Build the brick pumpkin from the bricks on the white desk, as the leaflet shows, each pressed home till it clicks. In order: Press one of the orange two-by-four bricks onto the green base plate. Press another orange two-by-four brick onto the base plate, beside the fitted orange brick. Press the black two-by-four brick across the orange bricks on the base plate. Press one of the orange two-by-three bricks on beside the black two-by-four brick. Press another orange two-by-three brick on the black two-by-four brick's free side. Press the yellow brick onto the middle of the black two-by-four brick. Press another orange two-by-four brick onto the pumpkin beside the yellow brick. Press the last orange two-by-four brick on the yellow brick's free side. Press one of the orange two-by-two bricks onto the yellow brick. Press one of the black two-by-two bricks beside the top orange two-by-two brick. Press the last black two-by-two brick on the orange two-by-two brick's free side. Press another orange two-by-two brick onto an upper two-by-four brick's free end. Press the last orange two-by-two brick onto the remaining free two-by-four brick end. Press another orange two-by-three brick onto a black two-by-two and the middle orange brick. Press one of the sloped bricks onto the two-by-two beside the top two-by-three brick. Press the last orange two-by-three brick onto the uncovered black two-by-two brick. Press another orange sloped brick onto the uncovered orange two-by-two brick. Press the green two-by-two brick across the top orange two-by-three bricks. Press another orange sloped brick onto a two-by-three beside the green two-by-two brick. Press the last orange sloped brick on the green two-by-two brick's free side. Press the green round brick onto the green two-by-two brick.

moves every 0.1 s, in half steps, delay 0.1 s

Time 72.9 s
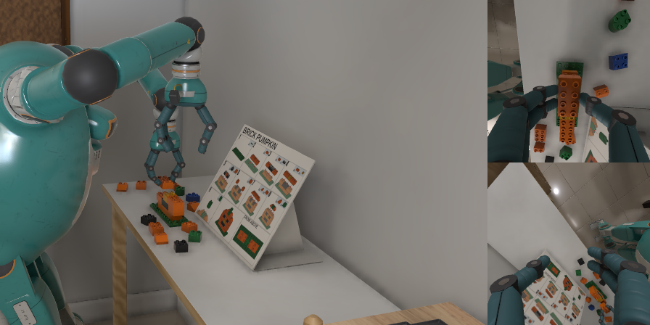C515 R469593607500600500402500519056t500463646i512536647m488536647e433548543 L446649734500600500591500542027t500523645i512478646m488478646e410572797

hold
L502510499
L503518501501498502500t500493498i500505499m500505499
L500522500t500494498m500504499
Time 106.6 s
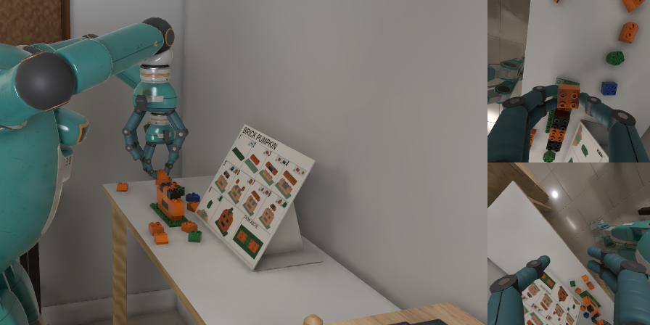C515 R455593588500600500402500520056t500463646i512536647m488536647e419548524 L441646744500600500584500555027t500522645i512478646m488478647e383564784

L512494474500518500500
L506498489
hold
hold
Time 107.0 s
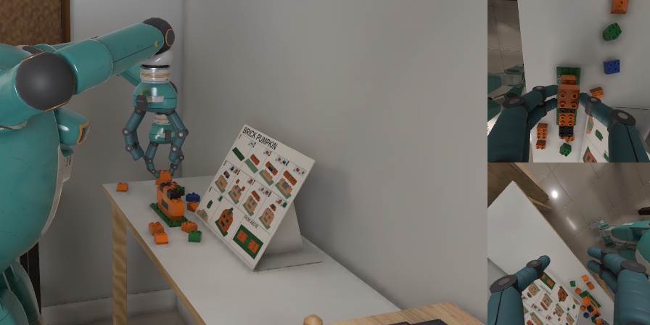C515 R455593588500600500402500520056t500463646i512536647m488536647e419548524 L445645738500600500591500541027t500522645i512478646m488478647e388565782

hold
L496508501499500503500t500496499i500503499m500504499
L496518501497502503500t500499500i500501500m500501500
L498524501
L499524498t500499500i500501500m500501500
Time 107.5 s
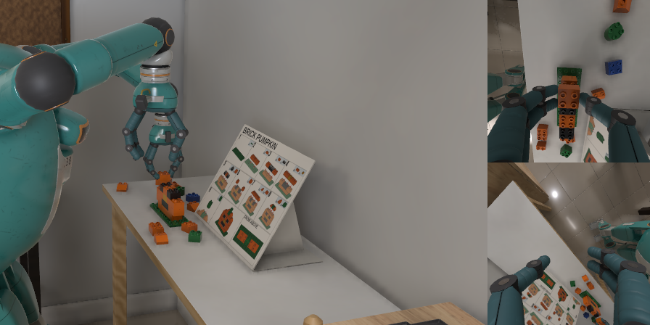C515 R455593588500600500402500520056t500463646i512536647m488536647e419548524 L444646738499600499591501541028t500523646i512477646m488478647e388566782

L501520497
L501514497
L500510500t500498499
L500508500
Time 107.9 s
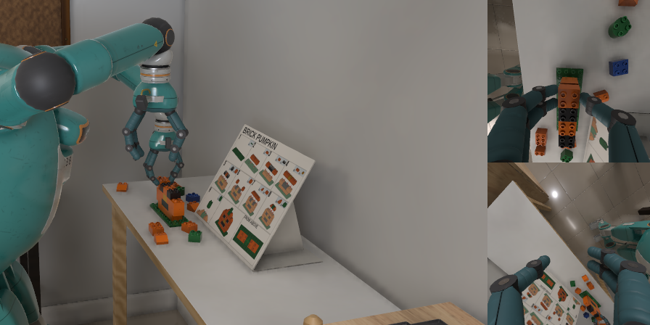C515 R455593588500600500402500520056t500463646i512536647m488536647e419548524 L444651737499600499591502541029t500524646i512477646m488477647e389568782

L500506500t500497499
hold
Lt500497499i500502499m500502499
hold
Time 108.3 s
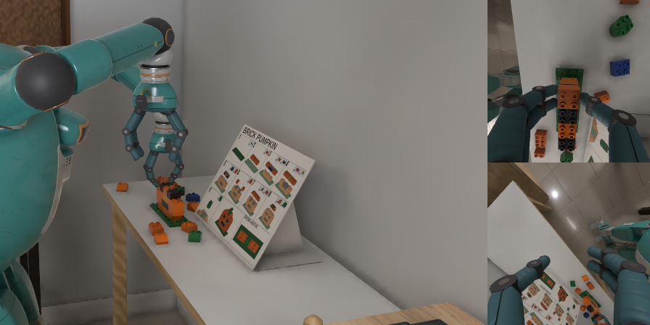C515 R455593588500600500402500520056t500463646i512536647m488536647e419548524 L444652737499600499591501541029t500523645i512477646m488477647e389569781

Lt500495498i500504499m500505498
L500506500t500484494i500512497m500513496
L500512500t500474488i500520493m500521492
L500518500t500469484i500525490m500526490
L498524501t500470485
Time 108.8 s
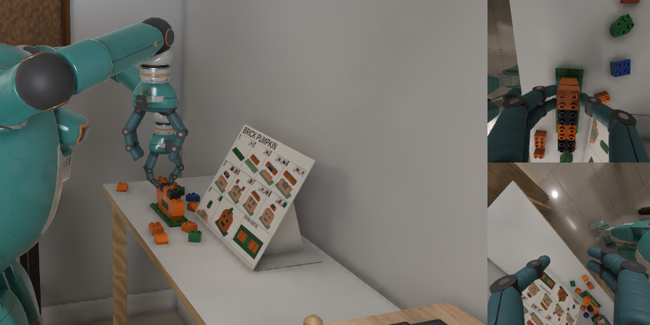C515 R455593588500600500402500520056t500463646i512536647m488536647e419548524 L444652737499600499591501541025t500521644i512478646m488478646e389569781

L498520501
Lt500470485
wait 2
L497510499t500477490i500519494m500520494
L497504499t500492497i500507498m500507498
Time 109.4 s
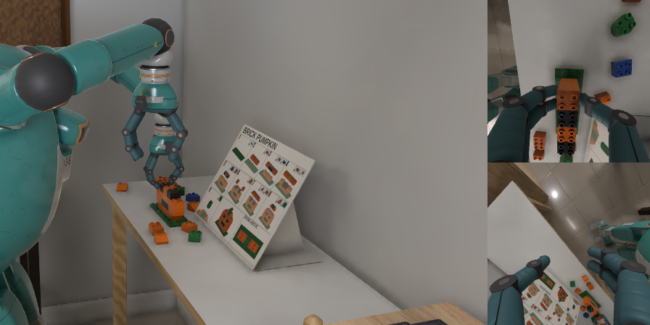C515 R455593588500600500402500520056t500463646i512536647m488536647e419548524 L444653737499600499591501541025t500520644i512478645m488479646e389570781

L498500501t500501500i500499500m500499500
L500496500t500502500i500498500m500498500
L499492498t500502500i500497500m500497500
L502486495t500503500i500496500m500496500
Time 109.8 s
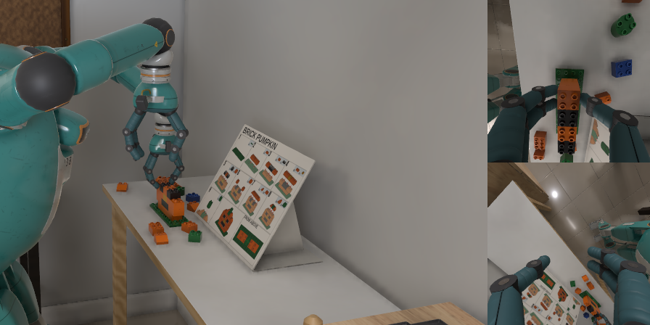C515 R455593588500600500402500520056t500463646i512536647m488536647e419548524 L444653737499600499591502541029t500523644i512477646m488477646e389570781

L511480483500496500500t500512501i500489501m500489501
L521476464500492500500t500512501m500489501e531492486
L535478440502486499500i500492501
L545484421502482499500i500496500m500496500
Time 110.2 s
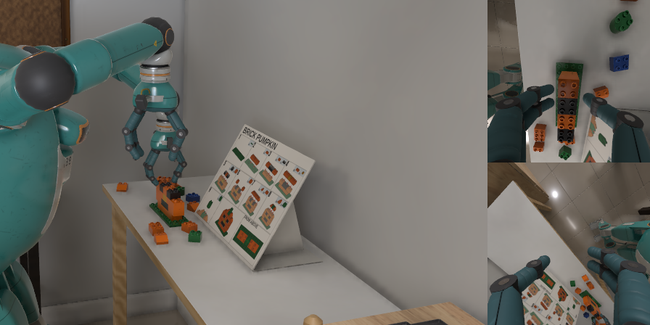C515 R455593588500600500402500520056t500463646i512536647m488536647e419548524 L446649733499600499590501544047t500533645i512468646m488468647e392568780

L552496407500480500500
L555512402500480500500
L553528403501480497500
L549540409501480497500e570534426
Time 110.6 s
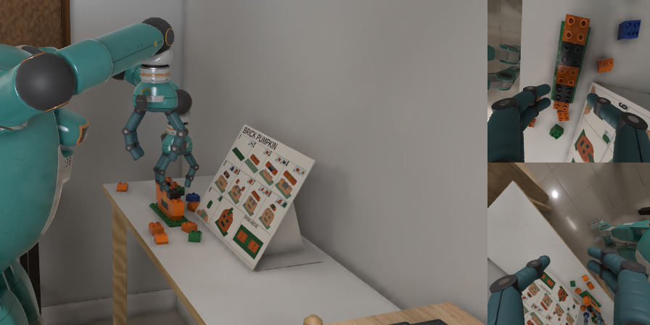C515 R455593588500600500402500520056t500463646i512536647m488536647e419548524 L457648714499600499583501556055t500536645i512464647m488465647e409573769

L541546422500484500500t500501500e555532432
L532546438500488500500
L521536460499492498500
L511524479499494498500
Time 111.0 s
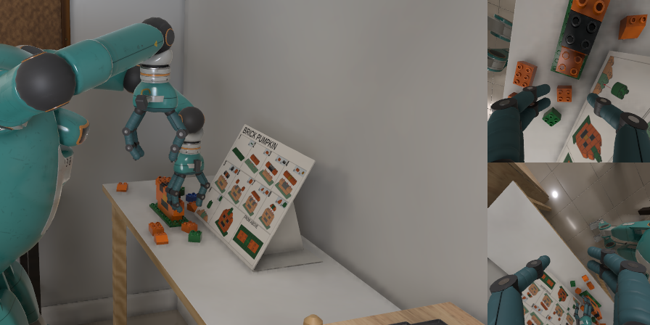C515 R455593588500600500402500520056t500463646i512536647m488536647e419548524 L466657697499600500575501566055t500537645i512464646m488464647e422580754

L505510492
hold
hold
L500500500
L500504500t500496500i500504500m500504500
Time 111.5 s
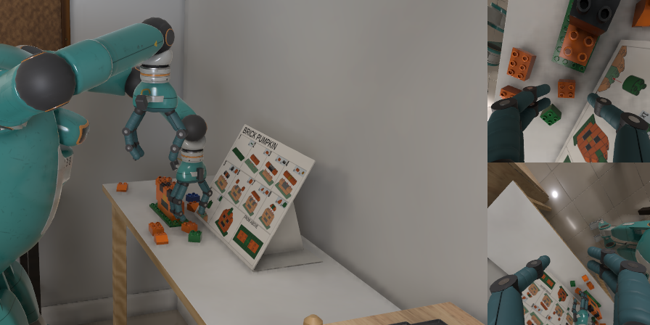C515 R455593588500600500402500520056t500463646i512536647m488536647e419548524 L468660694500600500573500568056t500537645i512464646m488464647e423583751

L499518496t500488500i500512500m500512500
L496532495i500512500m500512500
L497534497t500488500i500512500m500512500
L497530499t500488500i500512500m500513500
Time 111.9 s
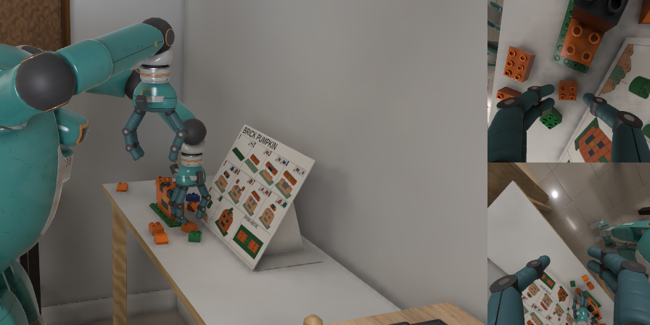C515 R455593588500600500402500520056t500463646i512536647m488536647e419548524 L468664693500600500573500568038t500528645i512473647m488473647e423585750

L499518498t500497500i500501500m500501500
Lt500497499i500502499m500503499
Lt500493497i500504498m500505498
Lt500491497i500506498m500507498
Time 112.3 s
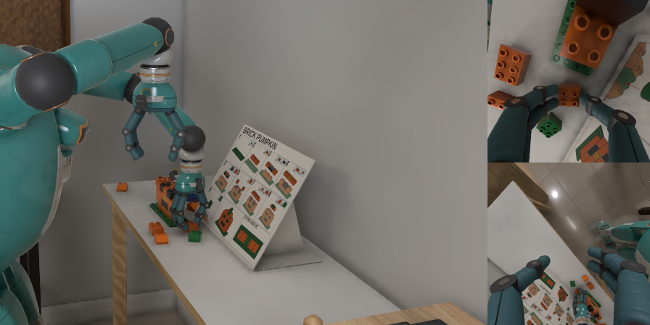C515 R455593588500600500402500520056t500463646i512536647m488536647e419548524 L467667693500600500573500568029t500524646i512478647m488478647e423587749

L498496501t500492497m500506498
L498486501t500491497i500507498m500507498
L498470505502504499500
L494456511500508500500
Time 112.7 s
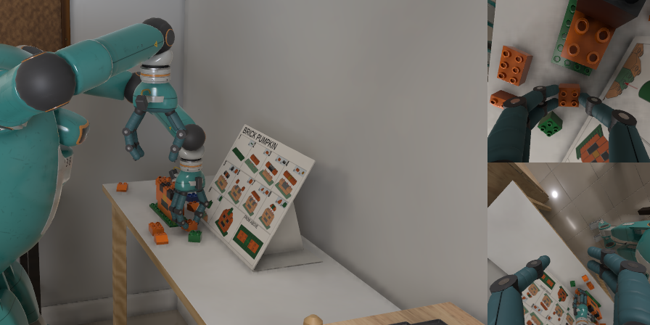C515 R455593588500600500402500520056t500463646i512536647m488536647e419548524 L467665693500600500574500568027t500523645i512478646m488479647e423586750

L488442520500512500500
L480432527500516500500
L475432535500522500500
L470442544501526502500
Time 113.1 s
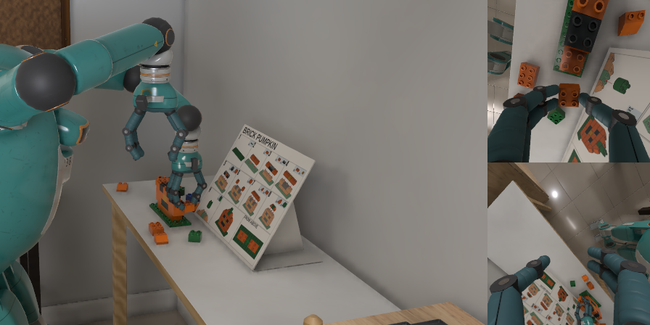C515 R455593588500600500402500520056t500463646i512536647m488536647e419548524 L464652698501600500580500560027t500523645i512478646m488479647e421579755

L472458543501526502500
L475474535500522500500
L483488524500514500500
L492496512501508502500
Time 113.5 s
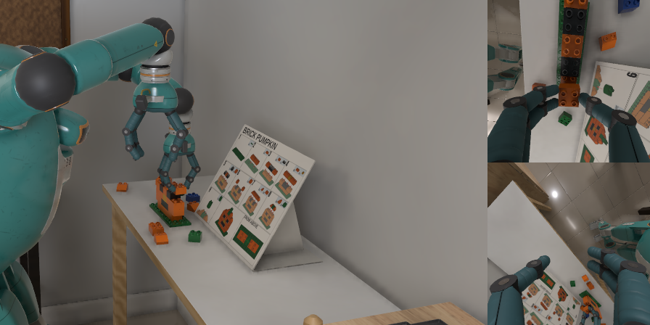C515 R455593588500600500402500520056t500463646i512536647m488536647e419548524 L458644706501600500590499545027t500523645i512478646m488479647e414572764

L498500505
hold
hold
hold
L500508500496500501500t500496499i500503499m500504499
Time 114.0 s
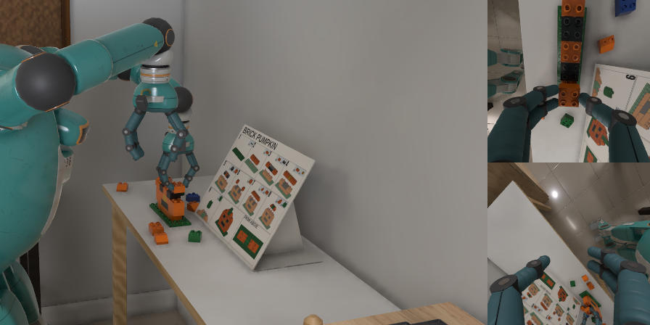C515 R455593588500600500402500520056t500463646i512536647m488536647e419548524 L457644708500600500591500542027t500523645i512478646m488479647e413572766

L500518500496502501500t500501500i500501500m500501500
L500524500498502501500t500499500
L498524501i500501500m500501500
L498520501i500501500m500501500
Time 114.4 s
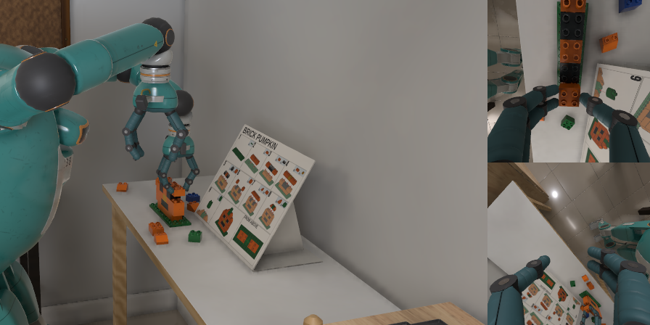C515 R455593588500600500402500520056t500463646i512536647m488536647e419548524 L457647708499600499591501542029t500524645i512478647m488478647e412574766

L499514503
L501510502
L501508502
L500506500t500497499m500502499
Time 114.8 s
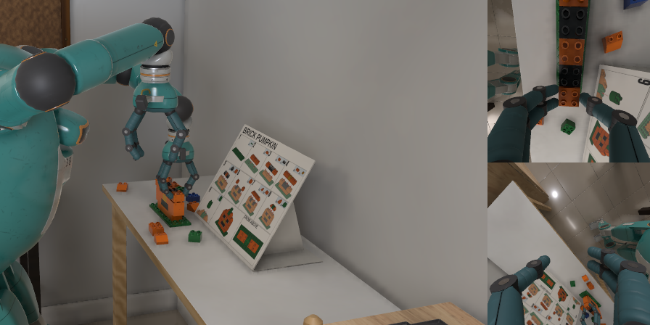C515 R455593588500600500402500520056t500463646i512536647m488536647e419548524 L457650708499600499591501541029t500524645i512477647m488478647e412575766

Li500502499
hold
Lt500497499i500503499
L498502501t500495499i500504499m500505499
L498508501t500484495i500512497m500513496
L500514500t500473489i500521493m500522492
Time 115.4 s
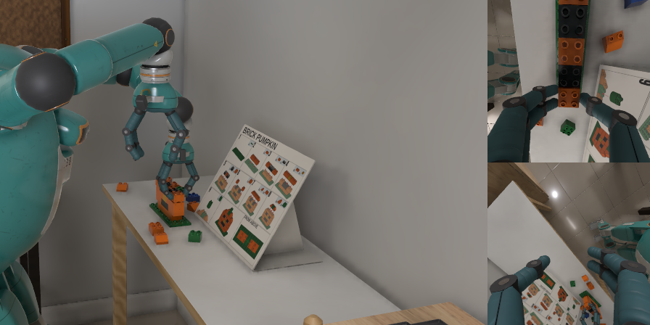C515 R455593588500600500402500520056t500463646i512536647m488536647e419548524 L457651708499600499591501541028t500523645i512478646m488478647e412576766

L500520500t500470486i500523491m500524490
L498526501t500472487m500524491e503506497
Lt500474488i500522492m500523492
L497520499i500521493m500522492
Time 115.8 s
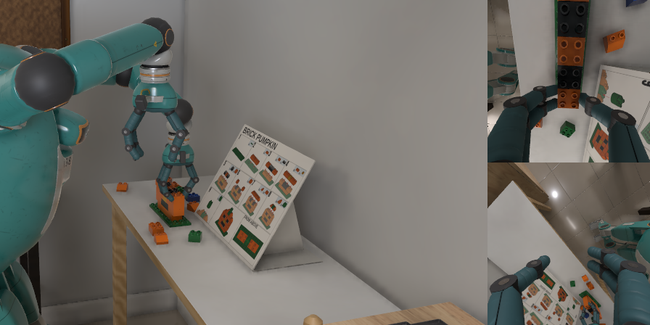C515 R455593588500600500402500520056t500463646i512536647m488536647e419548524 L457653708500600499591501542025t500521644i512479646m488479646e412576765

hold
hold
L498512501t500486495i500511497m500511497
L498504501t500500501i500501500m500501500
L498500501t500501500i500499500m500499500
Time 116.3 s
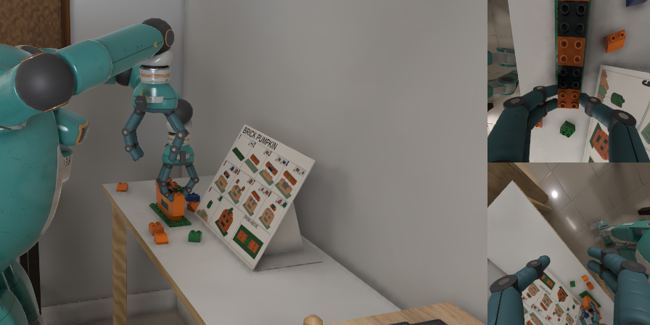C515 R455593588500600500402500520056t500463646i512536647m488536647e419548524 L457652708500600499591501542025t500522644i512479646m488479646e413576765

L500498500t500502500i500497500m500497500
L500492500t500503499i500496500m500496500
L499484498t500507500i500492500m500491500
L496474491t500512500i500489500m500488500
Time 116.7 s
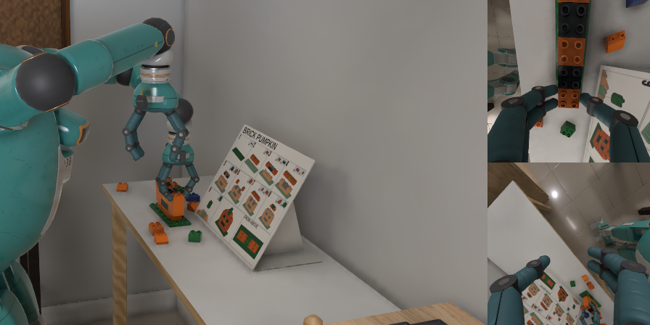C515 R455593588500600500402500520056t500463646i512536647m488536647e419548524 L457652708499600499591501542032t500525645i512476646m488476646e413575765

L490470480500502500500i500490500
L480478465500504500500
L470494449500504500500
L466522440500504500500
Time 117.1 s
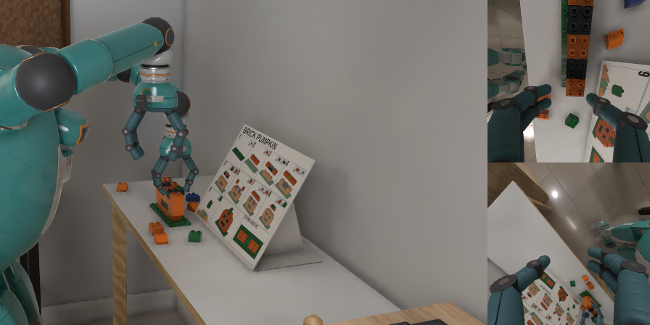C515 R455593588500600500402500520056t500463646i512536647m488536647e419548524 L455646704499600499592501540053t500536645i512465646m488465646e414573765

L465546436500506500500t500501501
L468558446
L475556458500504500500
L483542472
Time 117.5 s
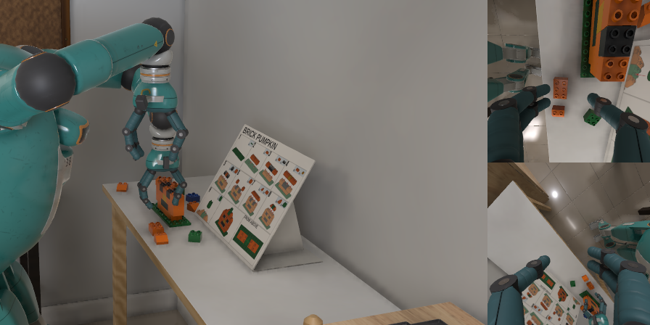C515 R455593588500600500402500520056t500463646i512536647m488536647e419548524 L448654691499600499593501537056t500537646i512464646m488464646e419579758

L490526485
L495512493
hold
hold
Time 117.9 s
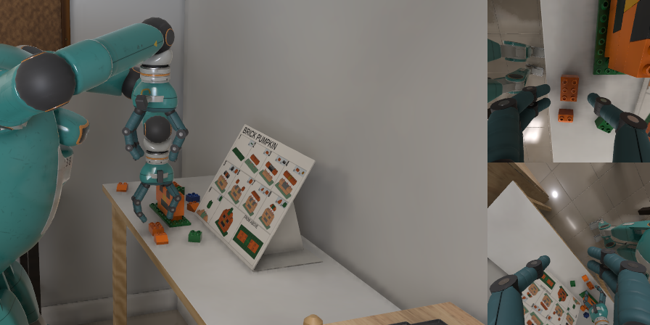C515 R455593588500600500402500520056t500463646i512536647m488536647e419548524 L445661687500600499593501536056t500537646i512464646m488464646e420584755

L501518502501502497500t500495500i500504501m500504501
L503534501t500488500i500512501m500512501
L500536500t500488499m500512500e502514493
L500528500t500487500i500512500m500513500
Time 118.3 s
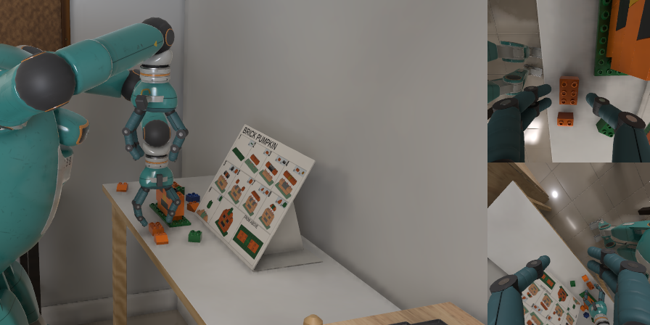C515 R455593588500600500402500520056t500463646i512536647m488536647e419548524 L445664687501600500594499535048t500533646i512468647m488468647e420586755

L500516500t500487500i500513500m500513500
Lt500498499i500503499m500502499
Lt500496498i500504498m500503498
Lt500492496i500506497m500505497
